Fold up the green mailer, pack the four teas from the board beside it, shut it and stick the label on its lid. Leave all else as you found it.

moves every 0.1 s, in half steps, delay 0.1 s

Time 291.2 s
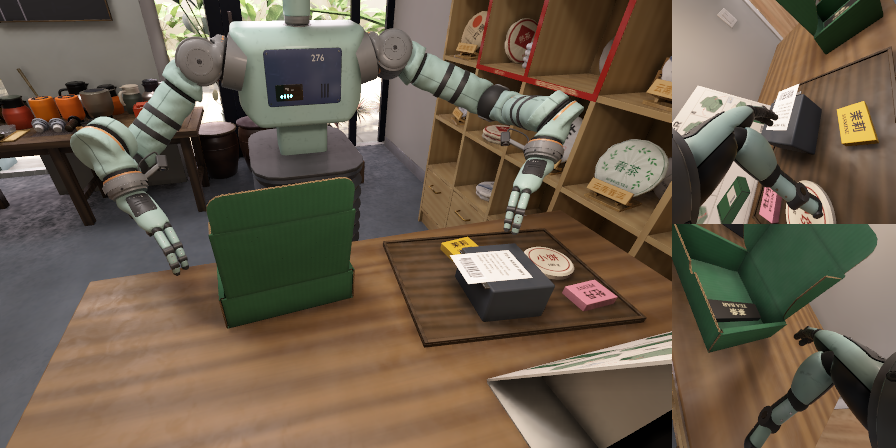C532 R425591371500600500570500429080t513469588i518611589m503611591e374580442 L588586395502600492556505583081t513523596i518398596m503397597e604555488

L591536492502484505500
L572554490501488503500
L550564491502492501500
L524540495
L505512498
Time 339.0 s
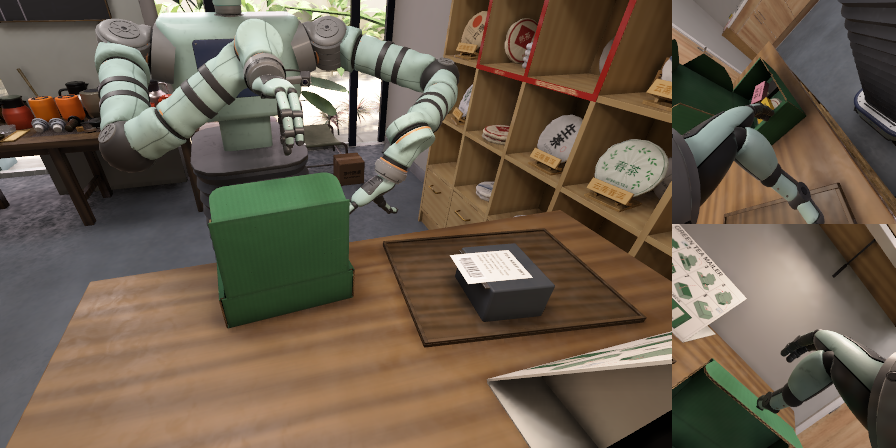C532 R483541374516587453529450418062t512502605i518577605m504577606e406552400 L516597404510599504590489542081t513531589i518390590m504388591e562538475

hold
R501500498 Lm499521509
R503502499 Lm498522509
hold
hold
hold
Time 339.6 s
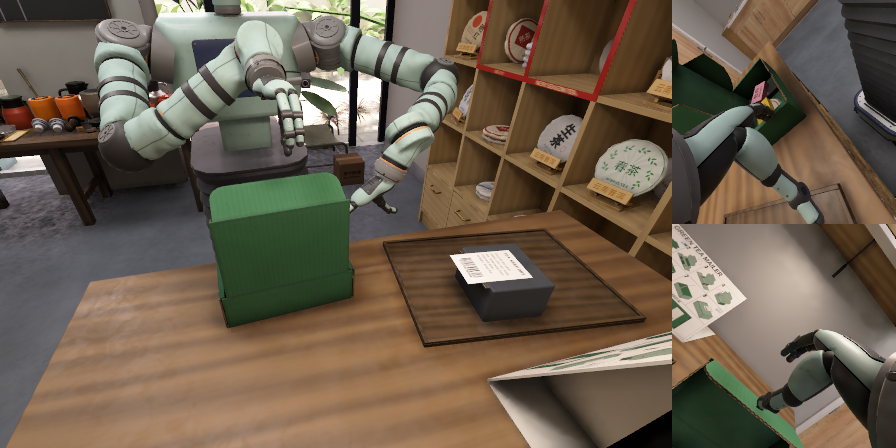C532 R484542374516587453529450418062t512502605i518577605m504577606e406552400 L515597404510599504590489542081t513531589i518390590m504389591e562538475

hold
hold
hold
R513516464504500502500
R526532431509500504500
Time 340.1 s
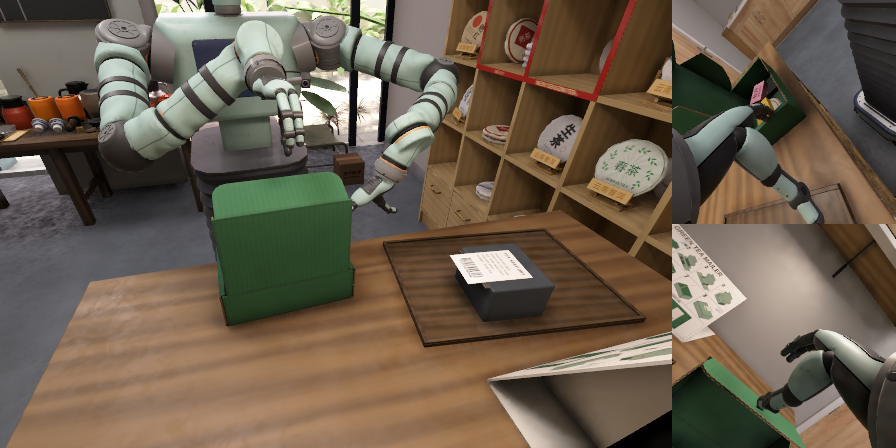C532 R484542373516587453529451418062t512502605i518577605m504577606e406552400 L515597404510599504590489542081t513531589i518390590m503390591e562538475

R526536420510500502500
R524536430508500501500e497470488
R512538462508500501500 Lm499519509
R501534498508498501500
R489528530512498503500
